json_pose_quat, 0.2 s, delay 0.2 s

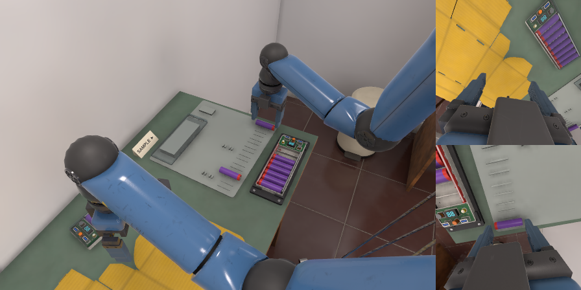R 418 -416 41, 1 0 -100, 99 -16 1, 70. L 571 109 148, 0 0 -100, 33 -94 -1, 94. Camera 286 310 717, 26 -62 -74, -93 -35 -3
{"right": {"position": [0.418, -0.416, 0.041], "rotation": [0.003, 0.760, 0.650, 0.001], "gripper": 0.070}, "left": {"position": [0.571, 0.109, 0.148], "rotation": [0.002, -0.986, -0.168, 0.001], "gripper": 0.094}}

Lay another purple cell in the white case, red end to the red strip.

{"right": {"position": [0.418, -0.416, 0.031]}, "left": {"position": [0.571, 0.110, 0.148]}}
